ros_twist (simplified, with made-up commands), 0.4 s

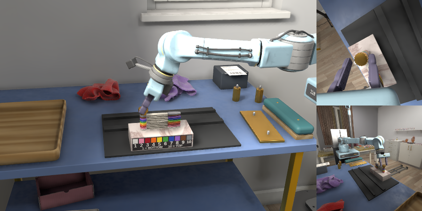R 835 119 130, 43 -13 -90, -28 -96 0, 38. Camera 960 1059 547, -16 -90 -41, -99 17 1

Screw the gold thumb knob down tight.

twist: {linear: {x: 0.025, y: -0.002, z: -0.004}, angular: {x: 0.00, y: 0.00, z: 1.45}}
gripper: {position: 0.038}
